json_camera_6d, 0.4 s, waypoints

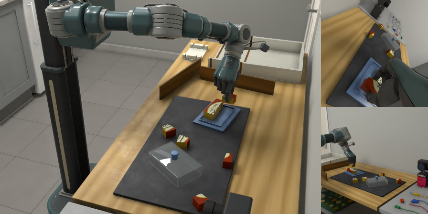R 242 -37 1365, 0 86 52, -43 47 -77, 16, tips 16 24 124, 15 64 126, 7 45 62, -10 43 56, -22 42 51. Base. Camera 758, 0 -85 -52
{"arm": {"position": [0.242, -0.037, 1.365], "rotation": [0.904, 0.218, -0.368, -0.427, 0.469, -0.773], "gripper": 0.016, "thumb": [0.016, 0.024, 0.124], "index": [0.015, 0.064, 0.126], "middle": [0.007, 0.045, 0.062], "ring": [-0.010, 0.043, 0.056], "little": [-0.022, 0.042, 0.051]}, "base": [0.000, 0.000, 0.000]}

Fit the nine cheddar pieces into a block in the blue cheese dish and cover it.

{"arm": {"position": [0.241, -0.024, 1.369], "rotation": [0.910, 0.224, -0.349, -0.415, 0.480, -0.773], "gripper": 0.001, "thumb": [0.017, 0.036, 0.122], "index": [0.016, 0.052, 0.122], "middle": [0.007, 0.045, 0.062], "ring": [-0.010, 0.043, 0.056], "little": [-0.021, 0.041, 0.051]}, "base": [0.000, 0.000, 0.000]}
